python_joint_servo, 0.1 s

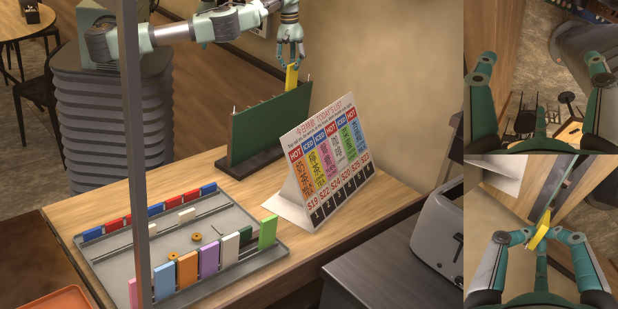R joints 102 -1 -88 51 -133 120 51, 625 4 307, 15 -9 -98, -75 64 -17, 13, tips 0 -16 146, 11 8 145, -10 8 145. L joints -25 130 35 142 -86 76 -45, 299 262 288, 0 0 -100, 0 -100 0, 142, tips 0 82 147, 71 -41 147, -71 -41 147. Torso joints 455. Base. Camera 525 -1626 974, -5 84 -54, 100 9 5
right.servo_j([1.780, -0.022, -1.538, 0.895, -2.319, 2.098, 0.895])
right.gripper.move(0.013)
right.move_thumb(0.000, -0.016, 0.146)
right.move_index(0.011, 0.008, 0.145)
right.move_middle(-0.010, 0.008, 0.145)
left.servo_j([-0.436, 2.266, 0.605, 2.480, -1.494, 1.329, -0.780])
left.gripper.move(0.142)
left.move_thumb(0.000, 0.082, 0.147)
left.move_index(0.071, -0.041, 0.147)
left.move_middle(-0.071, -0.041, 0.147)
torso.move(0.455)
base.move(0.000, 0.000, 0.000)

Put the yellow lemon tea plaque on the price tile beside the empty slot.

right.servo_j([1.731, -0.042, -1.553, 0.859, -2.323, 2.070, 0.894])
right.gripper.move(0.000)
right.move_thumb(0.000, -0.012, 0.144)
right.move_index(0.010, 0.005, 0.144)
right.move_middle(-0.008, 0.005, 0.144)
left.servo_j([-0.437, 2.268, 0.607, 2.480, -1.492, 1.328, -0.777])
